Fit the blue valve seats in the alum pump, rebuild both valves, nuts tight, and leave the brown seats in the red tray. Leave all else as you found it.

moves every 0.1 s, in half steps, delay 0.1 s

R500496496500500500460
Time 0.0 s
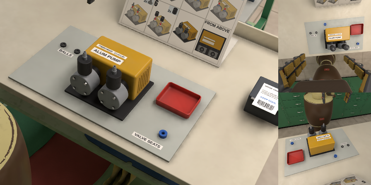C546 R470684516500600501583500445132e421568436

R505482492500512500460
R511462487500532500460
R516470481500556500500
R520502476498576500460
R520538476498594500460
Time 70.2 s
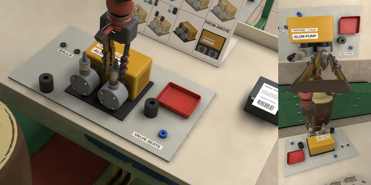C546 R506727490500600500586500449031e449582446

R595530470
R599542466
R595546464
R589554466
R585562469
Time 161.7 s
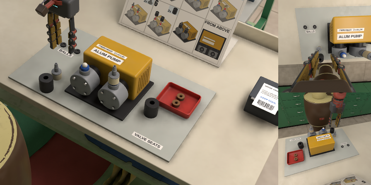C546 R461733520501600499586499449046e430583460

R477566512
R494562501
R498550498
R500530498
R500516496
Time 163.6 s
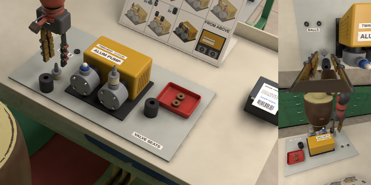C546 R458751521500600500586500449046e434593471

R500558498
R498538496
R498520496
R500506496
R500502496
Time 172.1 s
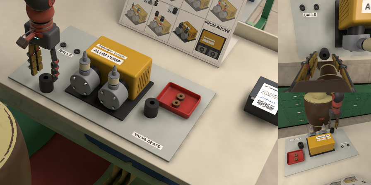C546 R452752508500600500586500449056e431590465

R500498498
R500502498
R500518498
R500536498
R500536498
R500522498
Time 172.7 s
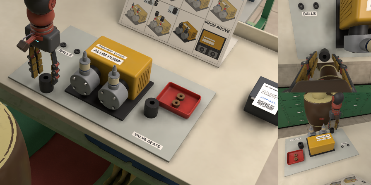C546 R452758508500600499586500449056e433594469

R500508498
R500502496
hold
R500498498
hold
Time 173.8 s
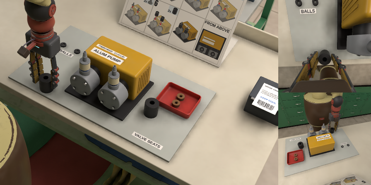C546 R451761508500600500586500449043e434595470

hold
hold
hold
R500492498
R500466496
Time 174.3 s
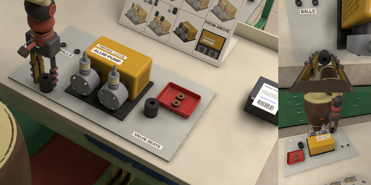C546 R451760508500600500586500449042e434595470

R500436496500494500500
R500416498500470500500
R500410498498444502500
R504410498498416502500
R508414499498398500500
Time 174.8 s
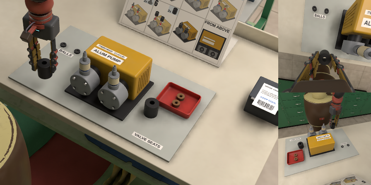C546 R451742508500600501597500476042e429585459

R520418496498390500500
R537422493498388502500
R547426492500386502500
R551430492500388500500
R555436491498390500500
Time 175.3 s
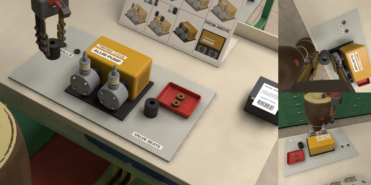C546 R461720507499600501564500577042e425575444

R563444489498392500500
R569456490500392500500
R573468488500394500500
R565494490500396498500
R551526490500400498500
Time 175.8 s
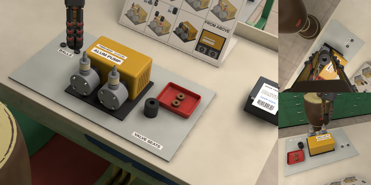C546 R477710505499600500480500598042e427574441

R529540492500428498500
R510538495500460500500
R500524496500484498500
R498512496
R498504498
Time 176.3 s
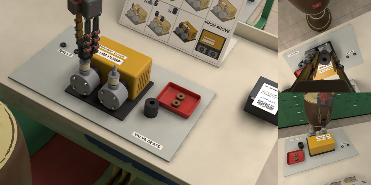C546 R482719504500600500438500579042e434577446

hold
hold
hold
hold
R500520496
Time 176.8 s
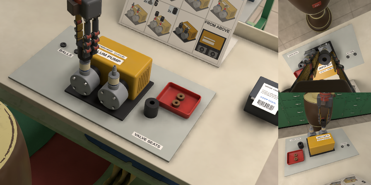C546 R482720504500600500439500579042e434577447

R498544496
R498556496
R500548498
R500534498
R500518498502498500500
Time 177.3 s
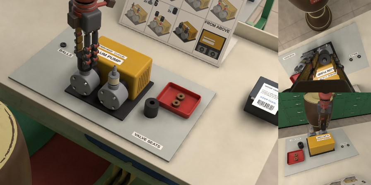C546 R482732504500600499439501579042e438582452

R498508496
hold
hold
R500500498500548500500
R500500498500594498500
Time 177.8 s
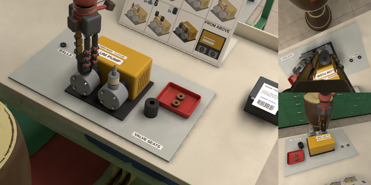C546 R482733504500600500441500581042e440583453

R500502496500612498500
R500502496498612500500
R500502496498614500500
R500502496498614500500
R500502496498614500500
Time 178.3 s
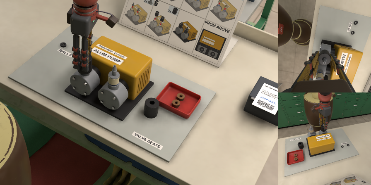C546 R482733504500600500538500593042e440583453

R500502496498614500500
R501502494498614500500
R499502494498614500500
R499502494498614500500
R499502494498614500500
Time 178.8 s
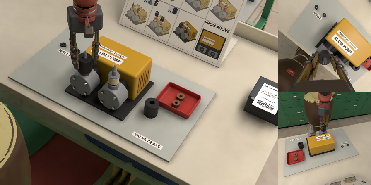C546 R482734504500600501600500503042e440583453

R498502496498614500500
R498500496498614500500
R498502496500614500500
R498502496500614500500
R498502496498614500500
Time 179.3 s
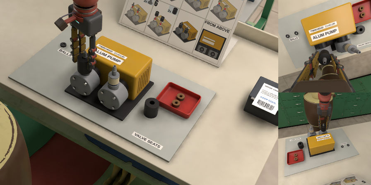C546 R482734504500600501553501415042e440583453

R496502496498614500500
R496500496498614500500
R496500498498614500500
R498502498498614500500
R498502498498614500500
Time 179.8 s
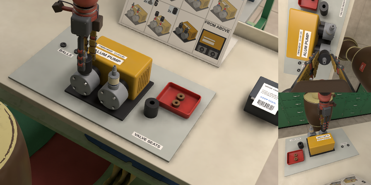C546 R482734504500600501463501407042e440583453

R498502498498614500500
R498502498498614500500
R498500498498614500500
R498500498498614500500
R500502498500614500500
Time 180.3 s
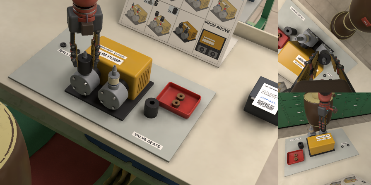C546 R482734504500600500400500496042e440583454

R500502498500606500500
R500500498500568500500
R500500498500526500500
hold
hold
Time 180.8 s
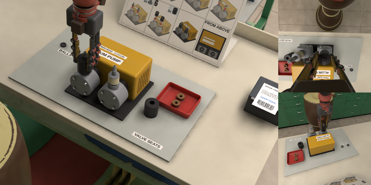C546 R482734504500600500411500545042e440583454

R500502498500500500510
hold
hold
hold
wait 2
R498494496500494500500
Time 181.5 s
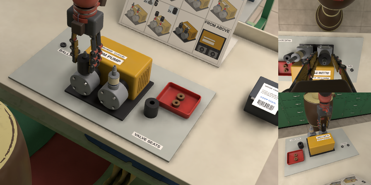C546 R482735504500600500411500545052e440584454

R500496498500454500500
R500496498500412500500
R500496498500392500500
R500496498500388500500
R500496498500388502500
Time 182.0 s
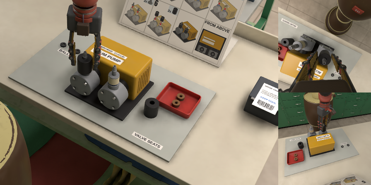C546 R482734504500600500400500493052e440583454

R500496498500388502500
R500498498500388500500
R500498496500388500500
R498496496500386502500
R500496498500386502500
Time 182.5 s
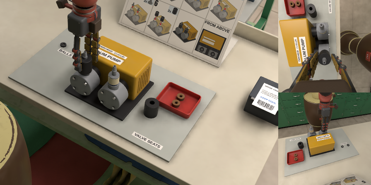C546 R482734504501600500465500406052e440583454

R500496498500388500500
R500498498500388500500
R500496498500388502500
R500496498500388502500
R500496498502388500500
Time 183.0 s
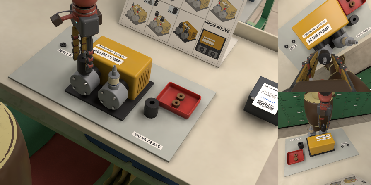C546 R482734504500600500556500417052e440583454

R500498498500388500500
R500498498500388500500
R500496498500388502500
R500496498500388502500
R500496498500388500500
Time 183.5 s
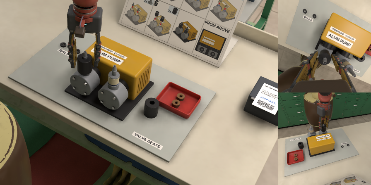C546 R482734504499600500599501516052e440583454

R498498498500388500500
R498496498500388500500
R500496498502388500500
R500496498502388502500
R500498496500388502500
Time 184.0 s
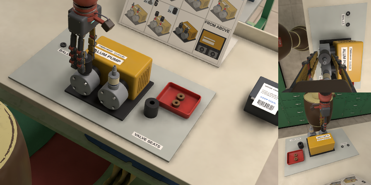C546 R482734504500600500545500589052e440583454

R500498498500388500500
R500496498500388500500
R500496498500394500500
R500496498500434500500
R500498498500476500500
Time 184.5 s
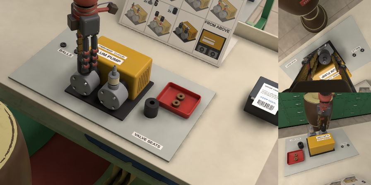C546 R482734504500600499447501585052e440583454

hold
hold
R498496498502502500481
hold
R500496496500500500500
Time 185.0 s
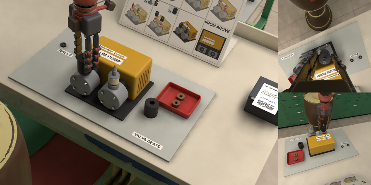C546 R482734504500600500438500579052e440583454

hold
R500498498
hold
hold
hold
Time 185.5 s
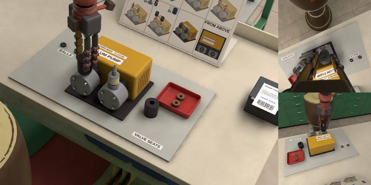C546 R482733504500600500438500579042e440583454

R500498496500508500500
R500498496500546500500
R500498496500588500500
R500498496500608500500
R500498496500614500500
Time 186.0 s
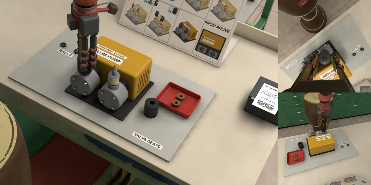C546 R482734504500600500467500594042e440583454

R500498496500614498500
R500498496500612498500
R500498496500612500500
R500498496500614500500
R500498496500614498500
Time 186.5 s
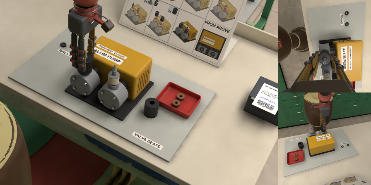C546 R482734504499600500573500569042e440583453

R500498496500612498500
R500498498498612498500
R500498498498612498500
R500498498500612498500
R500498498500612498500
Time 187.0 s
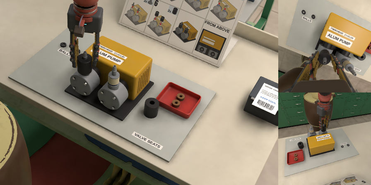C546 R482734504499600500596501471042e440583454

R500498498500612498500
R500498498500612498500
R500498498498612498500
R500498498498612498500
R500498498498614498500
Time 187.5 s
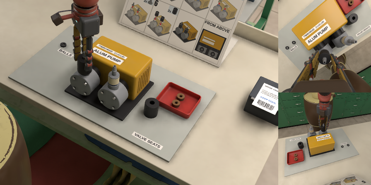C546 R482734504499600501534501406042e440583453

R500498498498614498500
R500498498498612498500
R500498498498612500500
R500498498498612500500
R500498498498612500500
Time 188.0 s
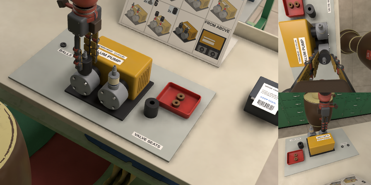C546 R482734504500600501435501424042e440583453

R502498498498612500500
R502498498498614500500
R502498498498614500500
R502498498500604500500
R502498496500566500500
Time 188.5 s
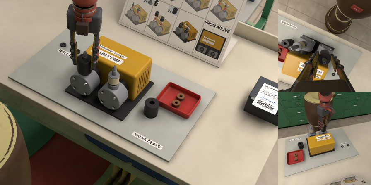C546 R482734504500600500404500527042e440583454

hold
R500498496500504500500
hold
hold
R500498496500500500510
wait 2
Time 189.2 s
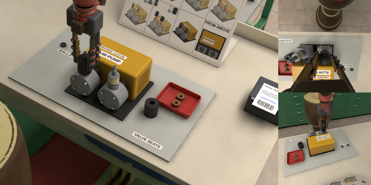C546 R482734504500600500411500546042e440583454

hold
hold
hold
R500496500500492500500
R500496500500452500500
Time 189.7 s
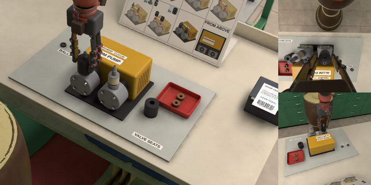C546 R482734504500600500411500546052e440583454

R500498498500412500500
R500498496500392500500
R500496496500388502500
R500496498500388502500
R500498498500388500500
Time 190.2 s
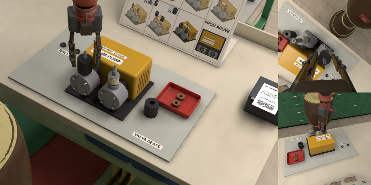C546 R482734504500600499404500473052e440583454

R500498498500388500500
R498496498500388502500
R498496498500388502500
R500498498502386502500
R500498498502386500500
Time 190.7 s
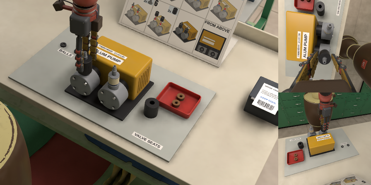C546 R482734504500600500475500403052e440583454

R500498496500388500500
R500496496500388500500
R500496498500388500500
R500496498500388500500
R500498498500388502500
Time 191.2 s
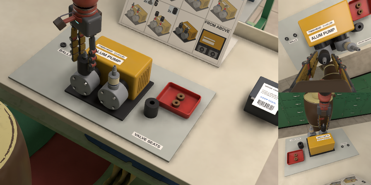C546 R482734504500600500578500438052e440583454

R500498498500388502500
R500498498500388500500
R498496498500388500500
R498496498500388500500
R500498498500388500500
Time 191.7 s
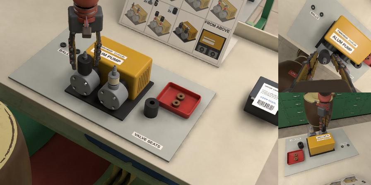C546 R482734504500600500596500527052e440583454

R500498498500388500500
R500498498500388502500
R500496498502388502500
R500496498502388500500
R500496498500388500500
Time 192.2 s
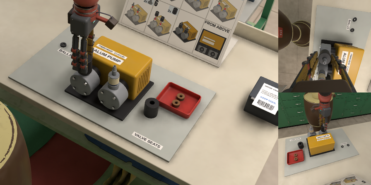C546 R482734504499600500525500597052e440583454

R498498498500388500500
R500498498500394500500
R500498498500434500500
R500496498500476500500
hold
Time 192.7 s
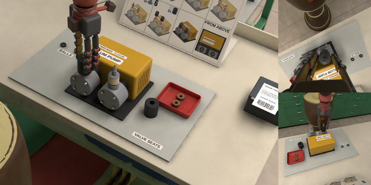C546 R482734504500600499439501580052e440583454

hold
R498498498500502500481
hold
hold
hold
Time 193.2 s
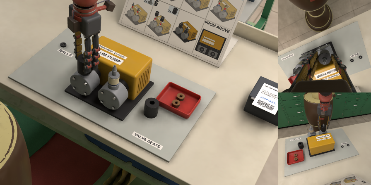C546 R482734504500600499439501579050e440583454

R500496496
hold
hold
hold
R500496496500506500500
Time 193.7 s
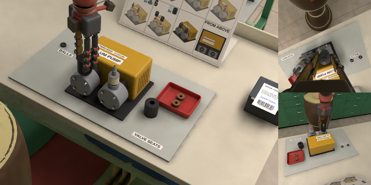C546 R482734504500600499439501579042e440583454

R500496496500546500500
R500496496500588500500
R500496496500608500500
R500496496500614500500
R500496496500614498500
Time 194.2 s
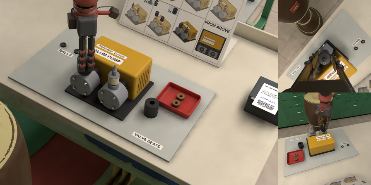C546 R482734504500600499487500599042e440583454

R500496496500614498500
R500496496500614498500
R500496496500614498500
R500496496500614498500
R500496496500614498500
